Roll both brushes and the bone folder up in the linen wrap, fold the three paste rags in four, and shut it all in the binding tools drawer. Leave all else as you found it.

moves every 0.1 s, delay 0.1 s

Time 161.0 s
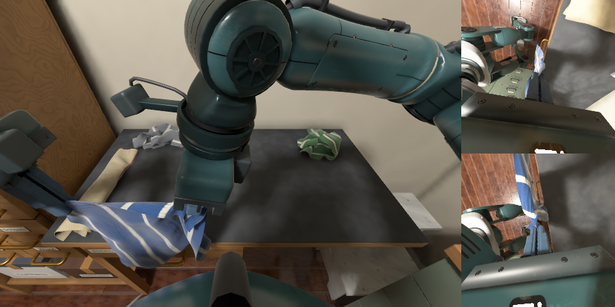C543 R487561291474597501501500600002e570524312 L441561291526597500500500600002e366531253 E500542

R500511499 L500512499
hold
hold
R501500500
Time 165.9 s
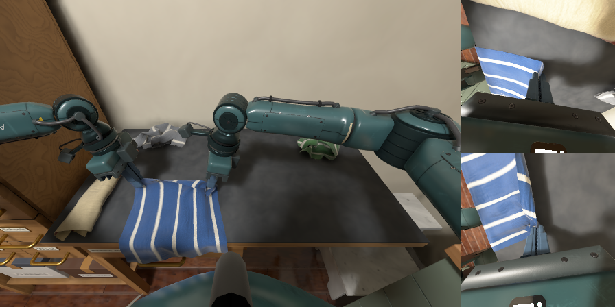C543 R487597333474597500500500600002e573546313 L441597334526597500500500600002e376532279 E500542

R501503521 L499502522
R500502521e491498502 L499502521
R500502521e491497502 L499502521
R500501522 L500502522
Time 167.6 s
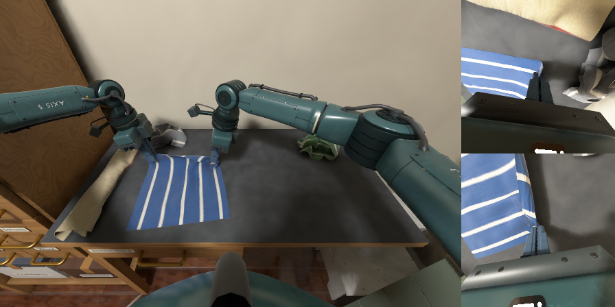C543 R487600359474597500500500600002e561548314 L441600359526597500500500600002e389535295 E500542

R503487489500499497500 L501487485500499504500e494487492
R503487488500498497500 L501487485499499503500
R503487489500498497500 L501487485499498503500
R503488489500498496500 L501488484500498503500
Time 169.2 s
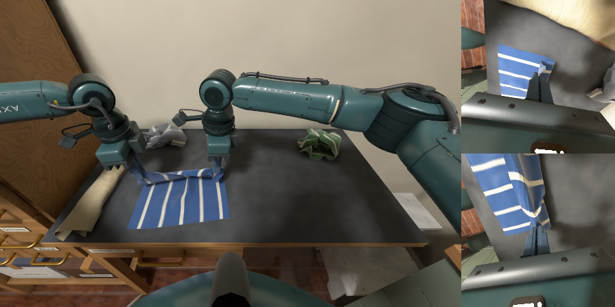C543 R491590338493600500491500600002e565538314 L443590332507600501491500600002e381526284 E500542

R504506489500498497500 L500505485500498504500
R504506488500499496500 L501506484500498503500e498497497
R503509488 L501509484500499502500
R503511488500499498500 L500511484499500502500
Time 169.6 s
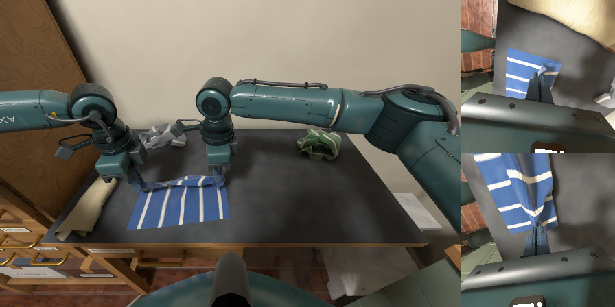C543 R492592333497600500489500599002e565539314 L444592325503600501489500599002e381526283 E500542

R504513488 L500513484
R504513488 L500513483
R504514488500500499500 L500514483500499501500
R504513489e501501500 L500513484
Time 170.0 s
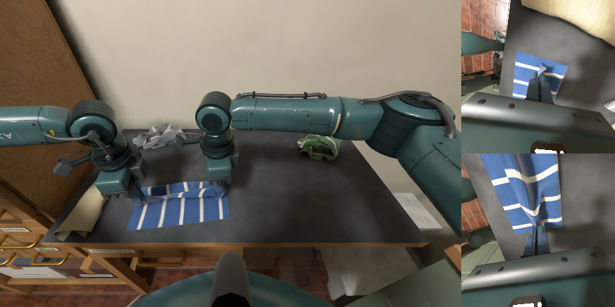C543 R493597328499600500488500599002e567541314 L444597319501600500489500599002e380527282 E500542

R503509493e500499500 L500509490
Re500499500 L499504496499500501500
hold
hold
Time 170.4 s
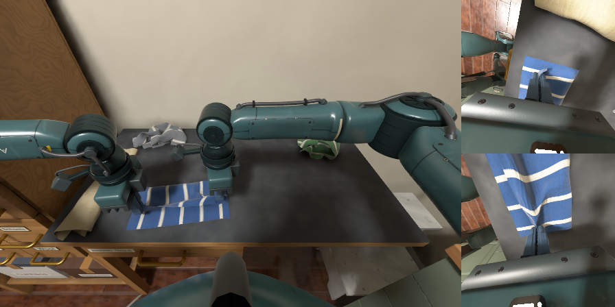C543 R493600324499600500488500599002e567541314 L445600315501600501488499599002e379528282 E500542

R501504499 L498504497
R499507498 L499507494
R498509497 L499510493
R498509497 L499509494
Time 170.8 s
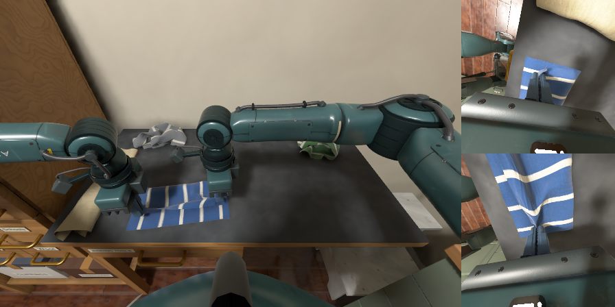C543 R493602324499600500488500599002e567542314 L445602314501600501488500599002e379529282 E500542

L499506496
hold
R500501500
L499501500
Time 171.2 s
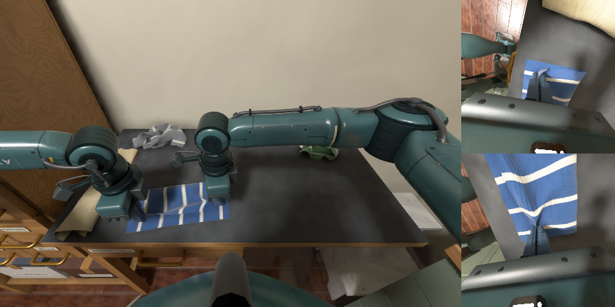C543 R492604323499600500488500599002e566543314 L445604312500600500488500599002e378530282 E500542

R500501500500500499528 L499501500499500500528
R501501498 L499501498
R500500496 L500500497
R500499495 L501500496
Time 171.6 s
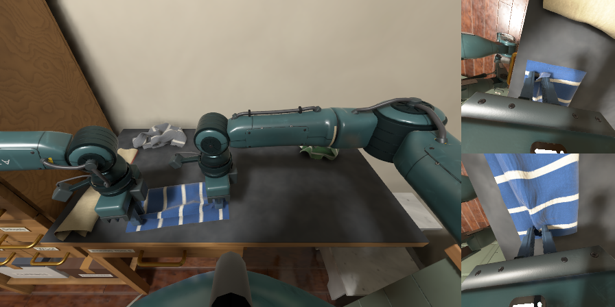C543 R493604322500600500488500599021e566543314 L444604311500600500488500599021e378530281 E500542

R500499495 L501499496
R501500495 L500500496
R501500495 L500500496
R500500496
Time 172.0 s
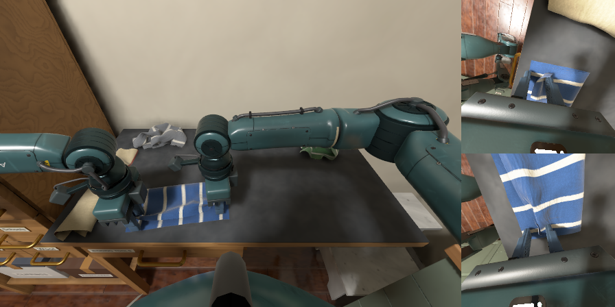C543 R493604320500600500488500599030e566543314 L445604310500600500488500599030e378530281 E500542

hold
hold
hold
R500492500 L500492500e502493500
R500484500 L500484500
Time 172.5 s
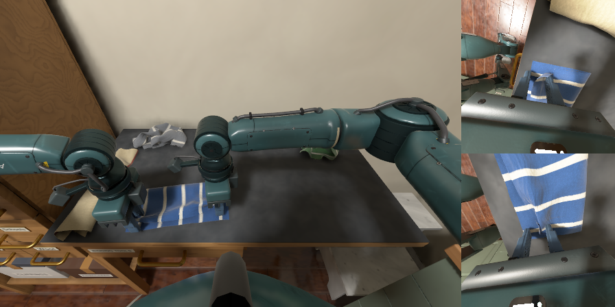C543 R493604319500600500488500599030e567543314 L445604309500600500488500599030e378530280 E500542

R500480500 L500480500
R502481500500501500500 L500480501500501500500
R512481502500508500500 L498478509500506500500
R523480503500515500500 L496476516500510501500
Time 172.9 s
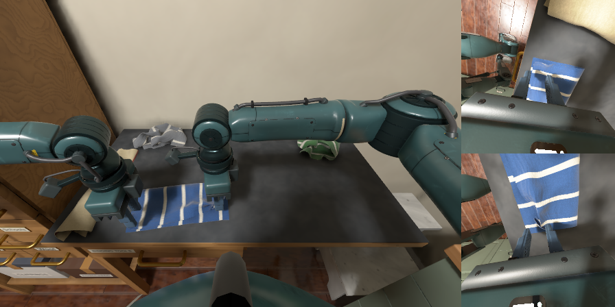C543 R493597319500600500489500599030e567539314 L445597309500600500488500599030e378527279 E500542

R529479504500519500500 L495475521500512501500
R529479503500519500500 L495475522500513500500
R529480502500519500500 L495475522500514500500
R528479503500519500500 L495475521500513500500
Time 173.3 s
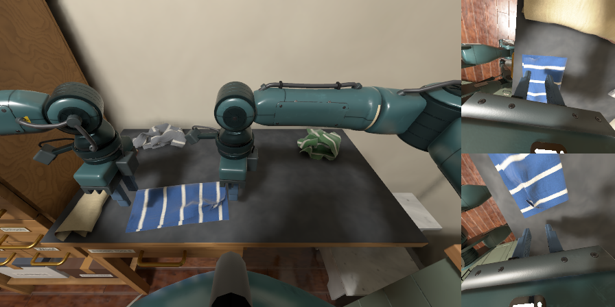C543 R504588320500600500513500599030e578535312 L443587317500600500505500600030e378524279 E500542

R529479503500519499500 L495475521500513500500
R527481503500518499500e523487489 L495477520500512500500
R517488502500512500500 L497485512500508500500e504492502
hold
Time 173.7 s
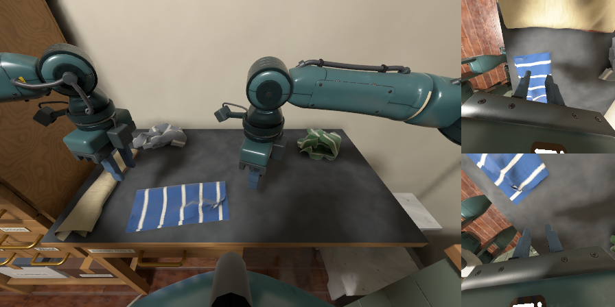C543 R515580321500600500539500592030e588531307 L441576326500600500523500597030e380521281 E500542

R500499500 L500500501
hold
R498502500500501500520
R489509502501507501500
